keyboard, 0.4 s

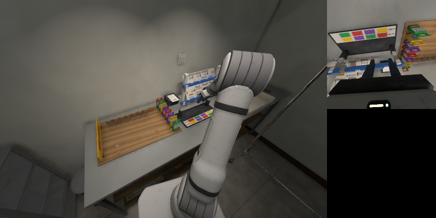R 273 481 638, -23 90 36, -89 -4 -46, 39. Base. Head -14 41. Camera 715, 0 66 75, 100 0 0

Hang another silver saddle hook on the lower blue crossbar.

> a96 f14 s12 k1
